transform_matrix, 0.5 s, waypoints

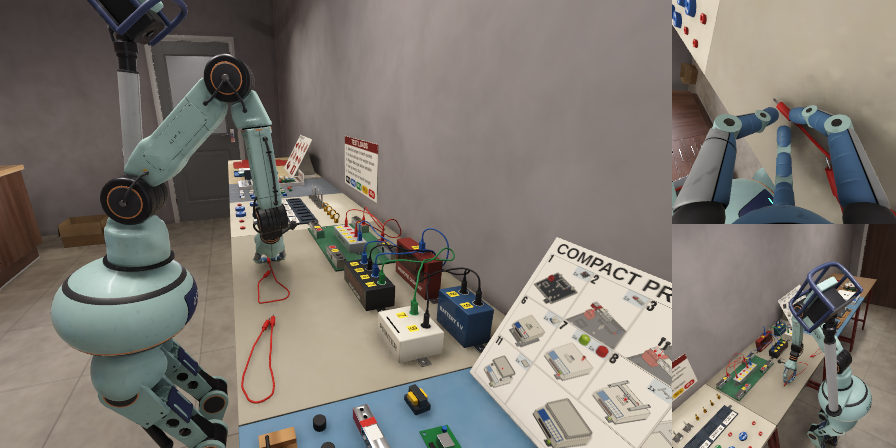R 298 108 30, -3 68 -73, 2 -73 -68, 15, tips 0 -16 146, 13 8 146, -14 8 146. Base. Camera 236 -956 499, 25 91 -33, 96 -27 -1
matrix: 0.999 0.021 -0.027 0.298 0.033 -0.730 0.683 0.108 -0.005 -0.683 -0.730 0.030; gripper: 0.015; thumb: 0.000 -0.016 0.146; index: 0.013 0.008 0.146; middle: -0.014 0.008 0.146
base: 0.000 0.000 0.000

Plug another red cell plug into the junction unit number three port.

matrix: 0.999 0.021 -0.024 0.298 0.032 -0.730 0.683 0.110 -0.003 -0.683 -0.730 0.013; gripper: 0.021; thumb: 0.000 -0.017 0.147; index: 0.016 0.010 0.147; middle: -0.015 0.011 0.147
